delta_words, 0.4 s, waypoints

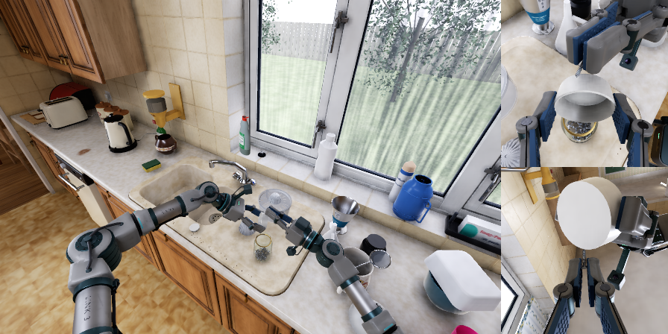R 69 575 551, -77 -18 61, -59 -14 -79, 5. L 35 625 554, 81 59 -1, -1 0 -100, 58. Base. Camera 830, 0 58 82, 100 0 0

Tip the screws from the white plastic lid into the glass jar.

R left 1 down 3 tipnear 3 ccw 1 tipright 7 open 2 L left 45 down 1 near 9 close 9 B500500500
